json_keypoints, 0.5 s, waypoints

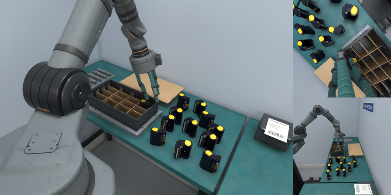R 599 125 118, 14 -26 -95, -99 0 -14, 48. Base. Camera -7 -240 613, 68 45 -58, 57 -82 4
{"arm": {"points": [582.9, 156.9, 232.8, 633.3, 125.3, 123.1, 565.5, 125.2, 113.3]}, "base": [0.0, 0.0, 0.000]}

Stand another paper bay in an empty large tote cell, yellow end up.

{"arm": {"points": [720.6, -24.9, 241.2, 762.5, -14.3, 123.6, 697.1, -44.4, 119.7]}}
